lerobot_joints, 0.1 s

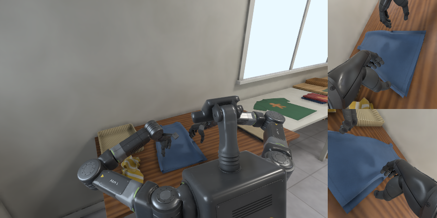R joints 112 50 -83 123 67 -75 51, 513 -130 97, 8 -5 -100, 91 41 5, 55, tips 15 12 125, 21 82 125, 4 82 125, -13 83 122, -28 85 109. L joints 100 45 -68 123 76 -78 36, 476 86 100, 0 0 -100, -76 65 0, 56, tips 15 -12 124, 21 -82 125, 4 -82 125, -13 -82 122, -28 -85 109. Torso joints 130. Base. Camera -243 322 701, 86 -28 -41, -33 -94 -5
{"right_j1.pos": 111.7, "right_j2.pos": 49.6, "right_j3.pos": -83.0, "right_j4.pos": 122.7, "right_j5.pos": 67.5, "right_j6.pos": -74.9, "right_j7.pos": 50.6, "right_grip.pos": 57, "right_thumb_x.pos": 15.1, "right_thumb_y.pos": 11.8, "right_thumb_z.pos": 124.5, "right_index_x.pos": 21.1, "right_index_y.pos": 82.0, "right_index_z.pos": 125.2, "right_middle_x.pos": 4.1, "right_middle_y.pos": 81.8, "right_middle_z.pos": 124.9, "right_ring_x.pos": -12.5, "right_ring_y.pos": 82.5, "right_ring_z.pos": 121.6, "right_little_x.pos": -28.0, "right_little_y.pos": 84.6, "right_little_z.pos": 109.4, "left_j1.pos": 100.2, "left_j2.pos": 45.0, "left_j3.pos": -67.8, "left_j4.pos": 122.5, "left_j5.pos": 75.9, "left_j6.pos": -78.0, "left_j7.pos": 36.4, "left_grip.pos": 58, "left_thumb_x.pos": 15.0, "left_thumb_y.pos": -11.6, "left_thumb_z.pos": 124.4, "left_index_x.pos": 20.7, "left_index_y.pos": -82.4, "left_index_z.pos": 125.2, "left_middle_x.pos": 4.2, "left_middle_y.pos": -82.0, "left_middle_z.pos": 125.2, "left_ring_x.pos": -12.6, "left_ring_y.pos": -82.3, "left_ring_z.pos": 122.0, "left_little_x.pos": -27.7, "left_little_y.pos": -84.8, "left_little_z.pos": 109.1, "t1.pos": 129.7, "forward.pos": 0.0, "left.pos": 0.0, "turn_left.pos": 0.0}

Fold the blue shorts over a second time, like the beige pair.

{"right_j1.pos": 111.4, "right_j2.pos": 49.3, "right_j3.pos": -83.1, "right_j4.pos": 127.4, "right_j5.pos": 66.5, "right_j6.pos": -78.2, "right_j7.pos": 58.9, "right_grip.pos": 58, "right_thumb_x.pos": 15.1, "right_thumb_y.pos": 11.6, "right_thumb_z.pos": 124.5, "right_index_x.pos": 21.1, "right_index_y.pos": 82.6, "right_index_z.pos": 125.2, "right_middle_x.pos": 4.1, "right_middle_y.pos": 82.0, "right_middle_z.pos": 124.9, "right_ring_x.pos": -12.5, "right_ring_y.pos": 82.5, "right_ring_z.pos": 121.6, "right_little_x.pos": -27.9, "right_little_y.pos": 84.6, "right_little_z.pos": 109.4, "left_j1.pos": 101.3, "left_j2.pos": 44.4, "left_j3.pos": -70.2, "left_j4.pos": 126.8, "left_j5.pos": 70.7, "left_j6.pos": -81.4, "left_j7.pos": 49.4, "left_grip.pos": 59, "left_thumb_x.pos": 15.1, "left_thumb_y.pos": -11.0, "left_thumb_z.pos": 124.4, "left_index_x.pos": 20.6, "left_index_y.pos": -82.6, "left_index_z.pos": 125.2, "left_middle_x.pos": 4.3, "left_middle_y.pos": -82.2, "left_middle_z.pos": 125.2, "left_ring_x.pos": -12.6, "left_ring_y.pos": -82.5, "left_ring_z.pos": 122.0, "left_little_x.pos": -27.6, "left_little_y.pos": -84.7, "left_little_z.pos": 109.2, "t1.pos": 130.2, "forward.pos": 0.0, "left.pos": 0.0, "turn_left.pos": 0.0}
